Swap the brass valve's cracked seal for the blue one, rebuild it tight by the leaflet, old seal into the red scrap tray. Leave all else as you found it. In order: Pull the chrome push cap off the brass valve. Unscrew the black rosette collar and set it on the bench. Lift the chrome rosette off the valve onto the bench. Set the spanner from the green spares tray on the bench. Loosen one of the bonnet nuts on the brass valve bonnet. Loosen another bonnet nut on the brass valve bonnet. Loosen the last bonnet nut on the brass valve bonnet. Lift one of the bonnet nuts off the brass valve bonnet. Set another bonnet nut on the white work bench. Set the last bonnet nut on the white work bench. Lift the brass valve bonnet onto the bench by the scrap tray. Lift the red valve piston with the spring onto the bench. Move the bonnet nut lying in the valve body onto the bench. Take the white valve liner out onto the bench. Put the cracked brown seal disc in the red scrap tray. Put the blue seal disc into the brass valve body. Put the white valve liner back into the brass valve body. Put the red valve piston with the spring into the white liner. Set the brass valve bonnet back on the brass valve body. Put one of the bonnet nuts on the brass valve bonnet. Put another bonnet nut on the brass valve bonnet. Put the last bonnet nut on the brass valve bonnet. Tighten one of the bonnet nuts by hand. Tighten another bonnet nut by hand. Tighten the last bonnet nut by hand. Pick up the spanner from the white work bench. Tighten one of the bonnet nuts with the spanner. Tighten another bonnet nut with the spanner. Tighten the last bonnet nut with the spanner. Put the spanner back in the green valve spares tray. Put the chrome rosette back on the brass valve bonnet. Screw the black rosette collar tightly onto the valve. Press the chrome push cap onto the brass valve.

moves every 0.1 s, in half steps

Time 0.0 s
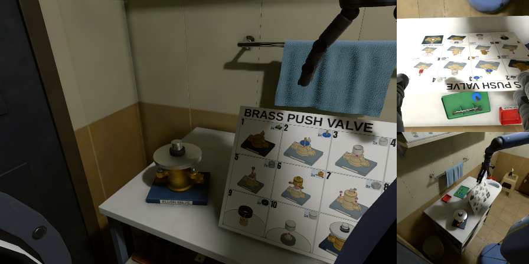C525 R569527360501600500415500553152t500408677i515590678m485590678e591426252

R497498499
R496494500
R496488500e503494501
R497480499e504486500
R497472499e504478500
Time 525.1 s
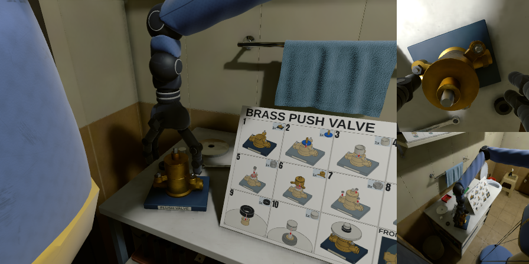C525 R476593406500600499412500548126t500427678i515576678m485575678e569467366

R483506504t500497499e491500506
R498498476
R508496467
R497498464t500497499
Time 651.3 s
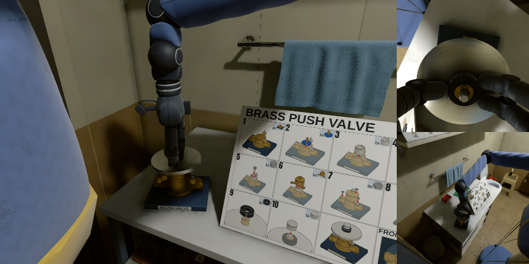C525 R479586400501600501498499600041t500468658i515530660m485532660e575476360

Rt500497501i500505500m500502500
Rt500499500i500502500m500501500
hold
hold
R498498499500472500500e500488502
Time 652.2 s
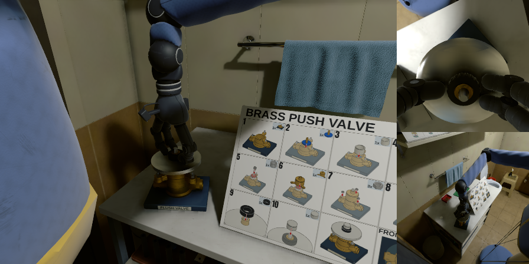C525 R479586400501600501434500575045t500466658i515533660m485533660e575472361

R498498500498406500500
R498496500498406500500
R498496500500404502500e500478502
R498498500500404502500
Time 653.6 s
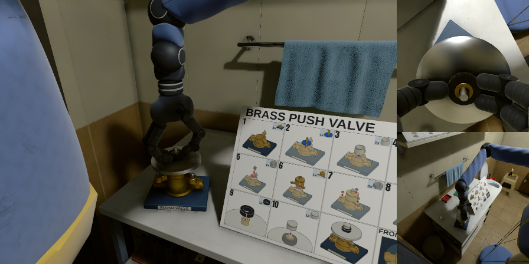C525 R479586401499600501410500457033t500471658i515526660m485526660e574462364

R498496499500528500500t500516493i500485494m500485494
R497496497500566500500
R498496499501570498500i500486494e505516495
R497496503501540498500
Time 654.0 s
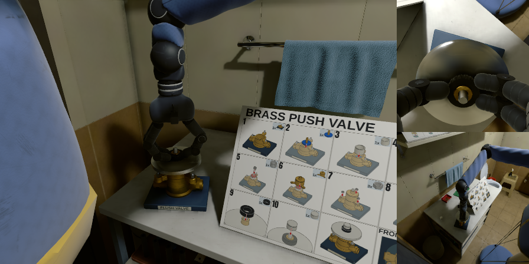C525 R479586400500600501400500493032t500471658i515524660m485528661e575465363

Rt500515493i500490495m500483493
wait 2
Rt500508497i500494498m500491497
Rt500501500i500499500m500499500
Rt500499500i500501500m500501500
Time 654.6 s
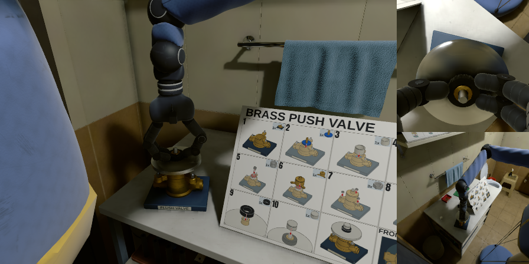C525 R479586400499600501400500494033t500471659i515524660m485528661e574465363

Rt500498500i500502500m500503500
Rt500497500i500503500m500504500
Rt500494500i500508499m500506499
R498498500500502500500t500494500i500509499m500504499
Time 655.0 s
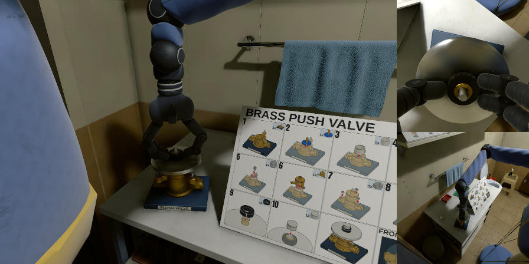C525 R479586401500600501400500495041t500467659i515529660m485532661e574465363

Rt500497499
Ri500502500
Rt500501500
hold
hold
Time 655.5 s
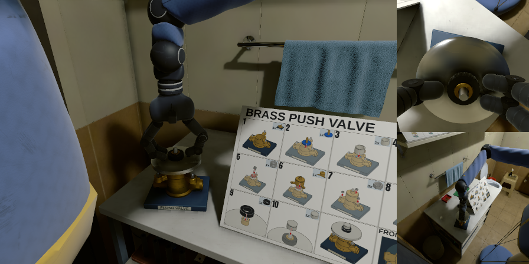C525 R479586401500600501400500496048t500464659i515535660m485534660e574465363

R498484499e501468504
R498468500t500503500i500496500m500496500e496444509
R496454516t500502500i500498500m500498499e492444510
R495454532t500507498i500494498m500494498e492462508
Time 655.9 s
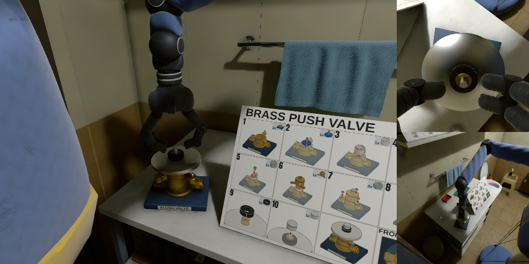C525 R479579403500600501400500496043t500466659i515532660m485532660e573455365

R496468567t500503500i500499500m500499500e481476515
R497490597t500507498i500496499m500496499
R497498612t500498501i500501501m500501501
R497500612
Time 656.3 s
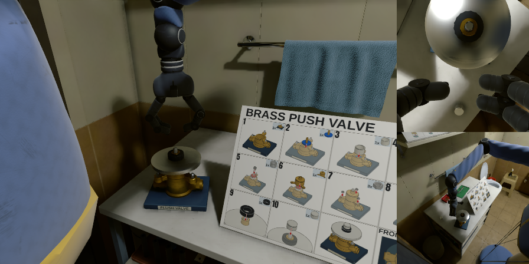C525 R479577424500600500400500496037t500470658i515530659m485529659e566452370

R495508606i500501501e450506531
R495522598e446516532
R495542588e444528530
R496562575
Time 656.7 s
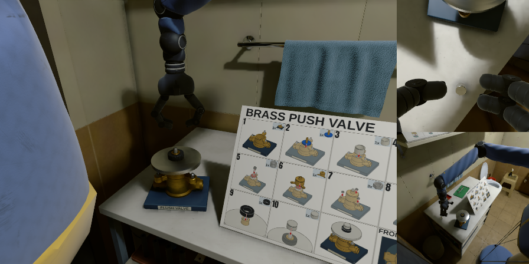C525 R478584445499600499400499496040t500468659i515530660m485530660e554455377

R497578565
R497592556
R497586548
R497574540
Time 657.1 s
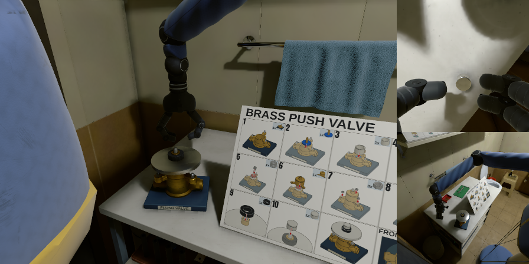C525 R478602457499600499400499496040t500468659i515530660m485530660e542468381

R496552526
R497532513
R498512507
R498502500501500498500
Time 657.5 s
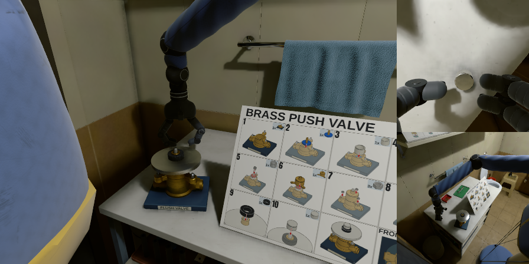C525 R478609461500600500400500496040t500468659i515530660m485530660e537473382

hold
hold
hold
hold
R496510499
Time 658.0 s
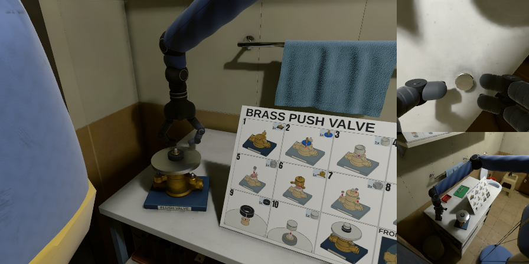C525 R478609461500600500400500496040t500468659i515530660m485530660e537473382

R493522498
R493524498e484516502
R496520499
R498516499
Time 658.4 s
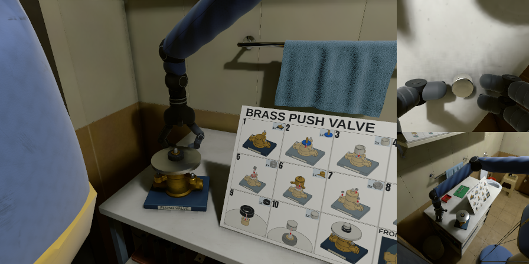C525 R478614461500600500400500496040t500468659i515530660m485530660e534476383

R500514498
R500506500
hold
hold
Rt500510500i500492500m500492500
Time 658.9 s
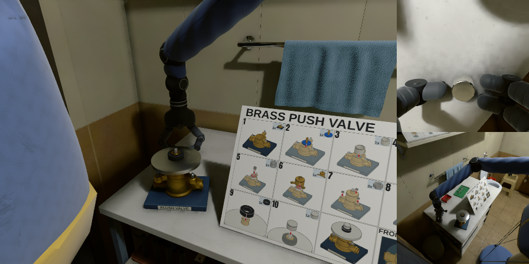C525 R478616461500600500400500496040t500468659i515530660m485530660e534478383

Rt500514500i500488500m500488500
Ri500488500m500488500
Rt500508500i500494500m500494500
Rt500497498i500498498m500499499
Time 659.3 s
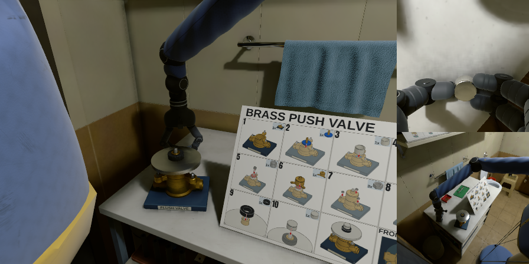C525 R478616461500600500400500496020t500478660i515522661m485521661e534478383

Rt500503495i500493496m500494496
Rt500510492i500488494m500489494
R498498499t500513492i500488494m500489494
Rt500514493i500486494m500488495
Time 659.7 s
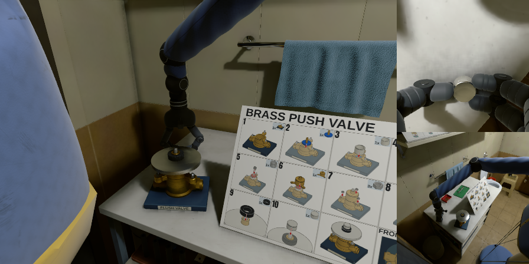C525 R478616461500600500400500496019t500478657i515520659m485519659e534478383

Rt500513495i500487495
R498494499t500509496i500489496m500491497
R498486499
R498476499
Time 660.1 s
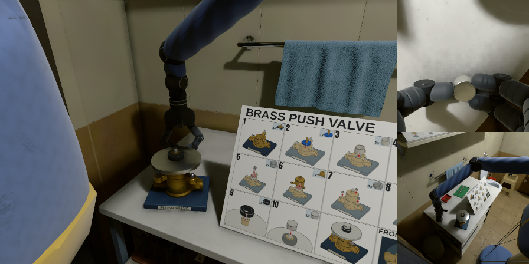C525 R478615460500600500400500496019t500478657i515520660m485518660e534477383

R498466499
R498468499
R498482499
hold
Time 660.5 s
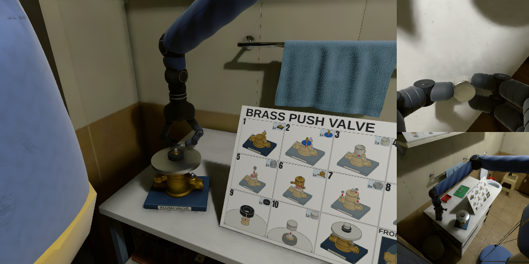C525 R478610461500600500400500496019t500478657i515520660m485518660e536474383

hold
hold
hold
R498486492
R498472484
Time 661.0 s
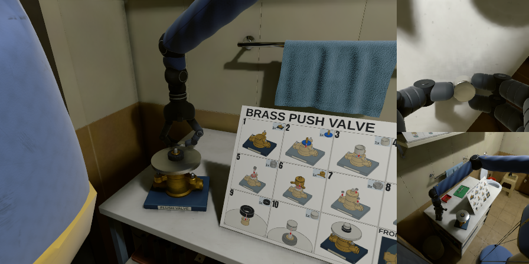C525 R478609460500600500400500496019t500478657i515520660m485518660e537473382

R498450474500500502500
R500430465e541456490
R499412455t500510496i500489494m500491495e545446489
R498404449500500500500t500511495i500487493m500489494e550446484
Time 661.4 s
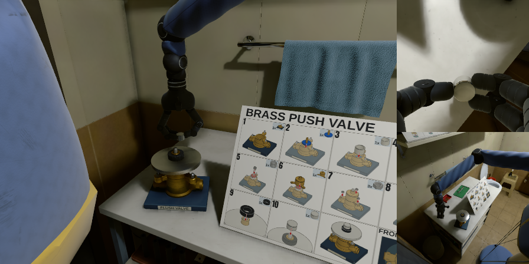C525 R478595453500600501400500496019t500478657i515520660m485518660e547464380

R498408443500500502500t500513494i500486493m500488494e554450478
R499416436t500514493i500485492m500487493e550450477
R500436424
R498458410498500500500
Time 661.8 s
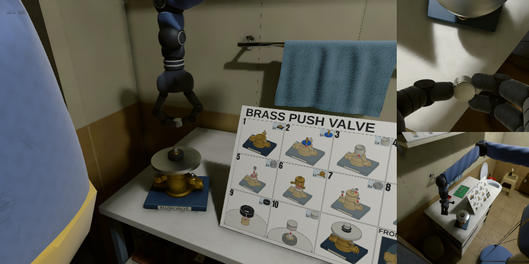C525 R478578439499600503400499496019t500478657i515520660m485518660e559453374

R500478399499500502500
R499492393e552504467
R499500397e542504471
R498500408498500500500e535504475
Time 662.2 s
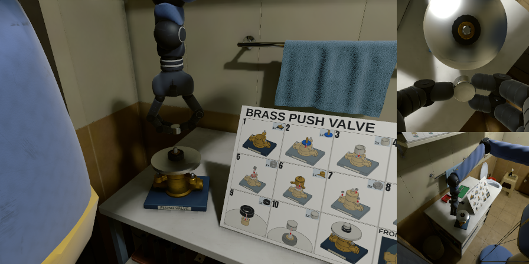C525 R479575417498600504400498496019t500478657i515520660m485518660e570452367

R497498422
R498498435t500512495i500486493m500488494
R498500451498500500500t500513494i500486492
R498498467t500511495i500487493m500489494
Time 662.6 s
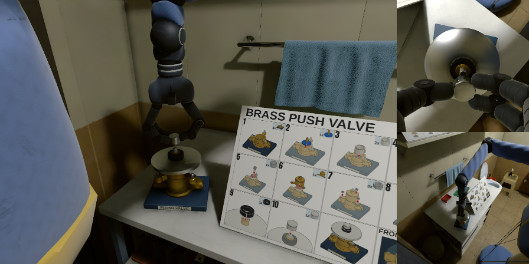C525 R479575403497600504400498496019t500478658i515520660m485518660e576453363

R498498482t500509497i500489494m500491495
hold
R497498497
hold
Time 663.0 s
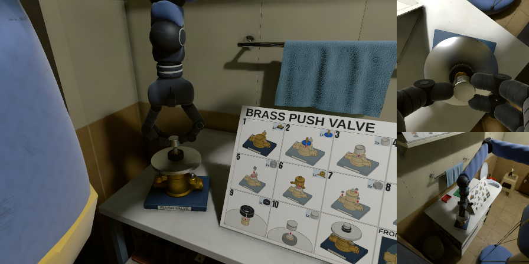C525 R479575400497600503400497496019t500477658i515520660m485518660e576453362

hold
hold
R500504502497500503500
R500510502493500506500
R500512502
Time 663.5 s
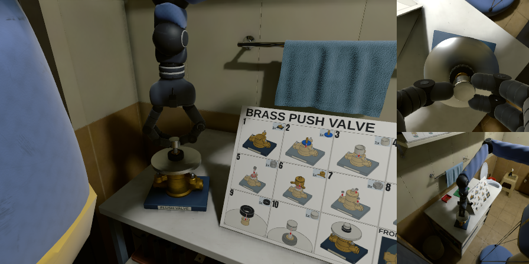C525 R479577401495600500400495496019t500477658i515520660m485518660e577455361

R500510500497500503500
R498510499
R498508499
hold
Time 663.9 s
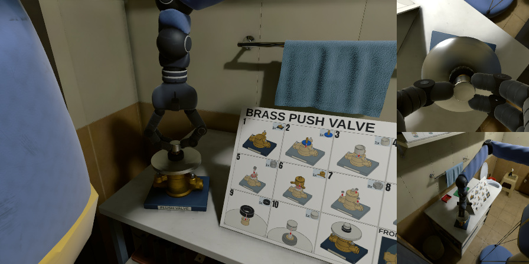C525 R480579401494600499400494496019t500478658i515520660m485518660e578457361

hold
hold
R498502499
R498506499
R498506499
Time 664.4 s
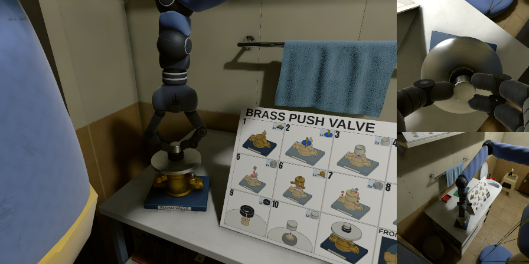C525 R480580401494600499400494496019t500478658i515520660m485518660e578458361

R498506499
R498506499
R498506499i500488493
R498510499t500511496i500487493m500489495
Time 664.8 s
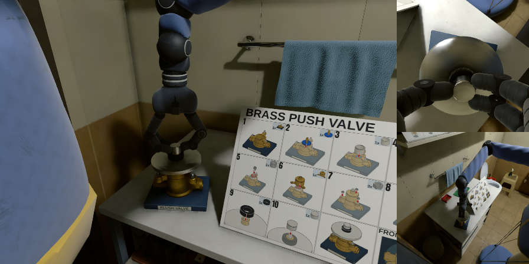C525 R480581401494600499400494496019t500477658i515520660m485518659e577458361

R498510499t500513495i500485492m500488494
hold
R500510500
Re500500500
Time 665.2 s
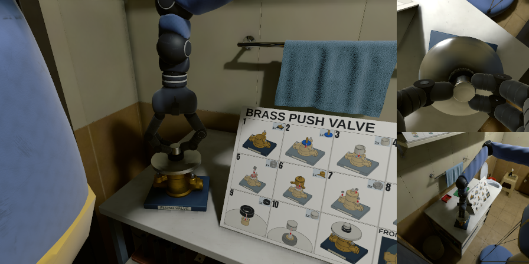C525 R479582401494600499400494496019t500478658i515520660m485518659e577459361

Rt500515492i500486493m500487494
hold
hold
R500504498
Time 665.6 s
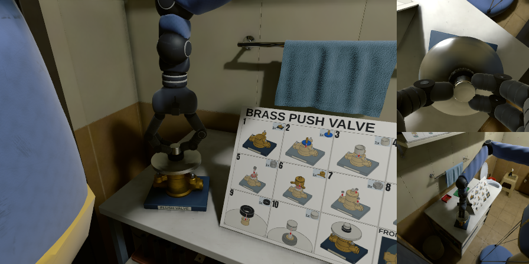C525 R480582401494600499400494496019t500478657i515520660m485518659e577458361

R498500499
R498496500
R498494500
R498492499
hold
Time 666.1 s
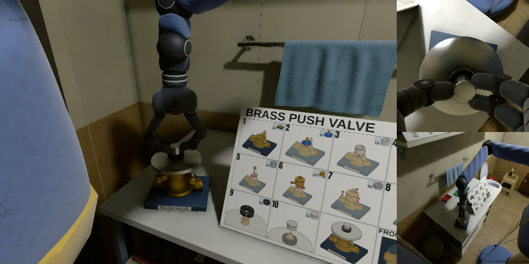C525 R480581401494600499400494496019t500478658i515520660m485518660e577457361

hold
R498496499
R498498499t500511495i500489495m500490495
Rt500504498i500496498m500496498
Rt500499500i500501500m500501500
Rt500498500i500502500m500502500
R498500500t500497500i500503500m500504500
Rt500496500i500504500m500504500
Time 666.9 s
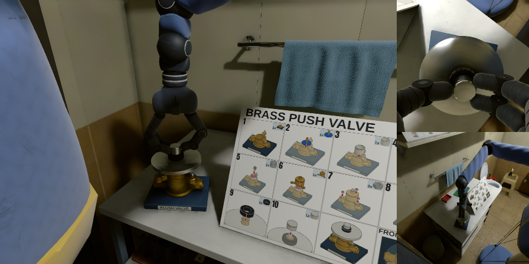C525 R480581401494600499400494496025t500475658i515523661m485521660e577457361

Rt500492501i500509500m500510500
Rt500494501m500508500
Ri500504500m500505500
hold
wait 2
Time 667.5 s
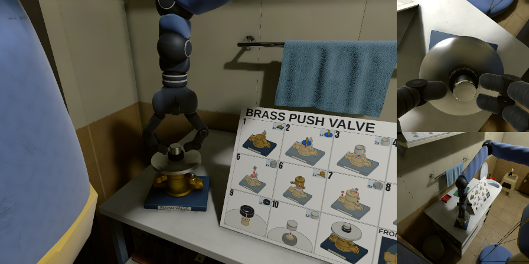C525 R480582401494600499400494496038t500469659i515530661m485529660e577458361

Rt500501500
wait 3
R498480499
R497460497
R494440493
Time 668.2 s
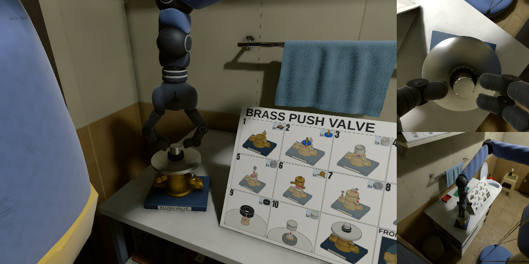C525 R480577401494600499400494496038t500469659i515530661m485529660e578455361

R491424490
R488408486
R487404481e503430495
R479416466e492410500
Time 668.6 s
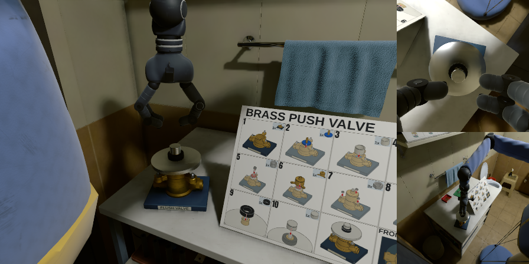C525 R478559398494600500400494496038t500469659i515530661m485529660e579443360

R472438453e490420500
R472466451e490462502
R475488457e495494503
R486498475
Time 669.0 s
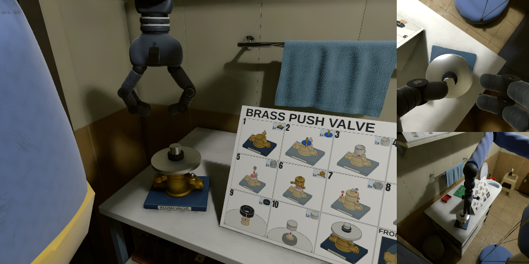C525 R473551388494600500400494496038t500469659i515530661m485529660e576432361

hold
hold
hold
hold
hold
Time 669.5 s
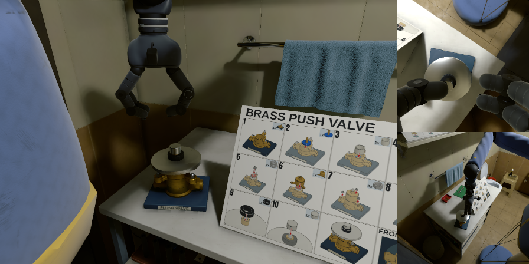C525 R473551387494600499400494496038t500469659i515530661m485529660e576432361

R495498497
hold
hold
hold
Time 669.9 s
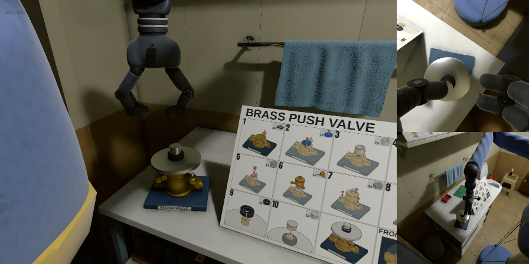C525 R472551387494600499400494496038t500469659i515530661m485529660e576432361

hold
hold
hold
hold
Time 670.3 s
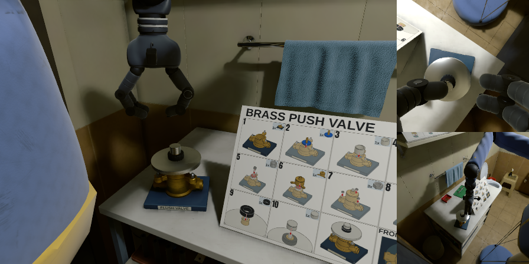C525 R472551387494600499400494496038t500469659i515530661m485529660e576432361

hold
hold
hold
hold
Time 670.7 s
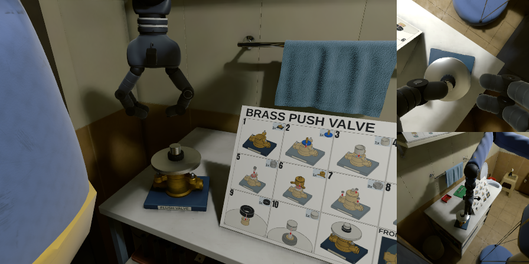C525 R472551387494600499400494496038t500469659i515530661m485529660e576432361

done
